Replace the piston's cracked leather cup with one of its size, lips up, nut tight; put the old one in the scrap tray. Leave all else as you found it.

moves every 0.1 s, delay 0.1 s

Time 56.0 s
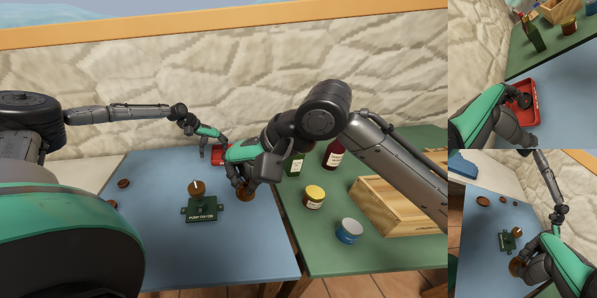C536 R504571304500600500422500563009t515531624i520553625m503557625r487551622l472552609e582565247 L480603378500600500405500468086t515504624i521403626m504403625r488402622l472402606e409528312

L452499472499505500500
L451501471499505500500
L450501471499505501500e477549456
L449502472499505501500e484538458
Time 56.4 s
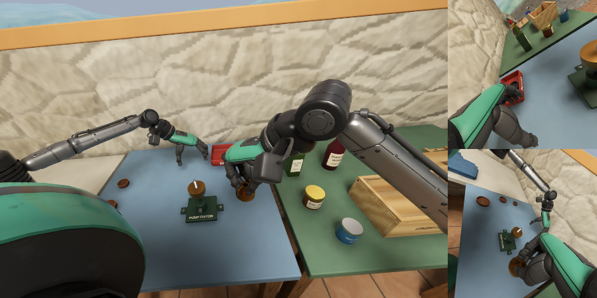C536 R504571304500600500422500563009t515531624i521553625m503557625r487551622l472552609e582565247 L459603367501600501403501475086t515504624i521403626m504403625r488402622l472402606e392547295

L449503472499505501500e489530461
L450503472499505501500e492525463
L449503472500505501500e494519465
L449504472499505501500e496515467
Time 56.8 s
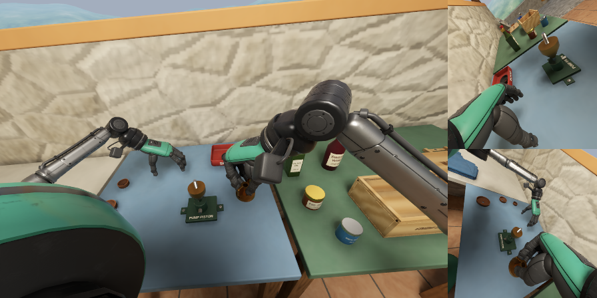C536 R504571304500600500422500563009t515531624i521553625m503557625r487551622l472552609e582565247 L438604356501600501402501481086t515504624i521403626m504403625r488402622l472402606e387562277

L449503472499504501500e497510470
L449503472499504501500e497506472
L449503472499505501500e497503474
L449503472499505501500
